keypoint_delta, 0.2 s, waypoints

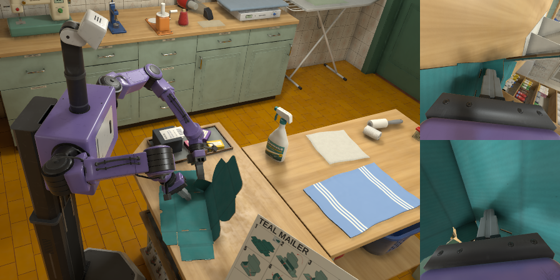R 24 1245 1188, 62 78 9, -77 63 -12, 0. L 77 1210 1260, 22 62 -75, 17 -78 -60, 0. Base. Camera 2111, 6 62 79, 100 -9 0

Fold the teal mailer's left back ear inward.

R503507500497502499497502499 L497507458525495506520502510 B500500499
